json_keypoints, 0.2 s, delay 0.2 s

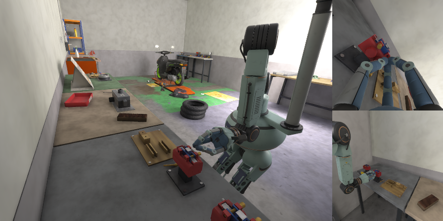R 438 326 110, 96 27 1, 23 -83 50, 0, tips 0 -7 148, 7 4 148, -8 5 147. Base. Camera 658 754 428, -21 -90 -38, -98 21 4
{"arm": {"points": [322.3, 292.8, 108.9, 435.4, 334.0, 104.7, 440.0, 317.3, 114.7], "thumb": [0.0, -6.7, 147.6], "index": [6.7, 4.5, 147.9], "middle": [-7.6, 4.6, 147.5]}, "base": [0.0, 0.0, 0.000]}

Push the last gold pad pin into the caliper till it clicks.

{"arm": {"points": [336.2, 296.1, 108.8, 449.3, 337.3, 104.6, 453.9, 320.6, 114.7], "thumb": [0.0, -0.9, 145.0], "index": [-0.1, -0.5, 144.3], "middle": [-2.8, 1.8, 144.6]}, "base": [0.1, 0.0, 0.000]}
